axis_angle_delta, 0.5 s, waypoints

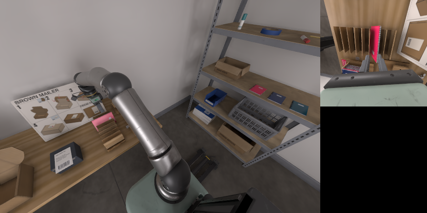R 629 128 945, -20 -2 -98, 97 15 -20, 23. Base. Camera -4 102 1490, 55 -42 -72, -60 -80 0

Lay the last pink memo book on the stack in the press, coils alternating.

position: 0.9 1.9 -1.5; rotation: -0.08 0.08 -0.99 7.9
base: 0.0 0.0 0.0
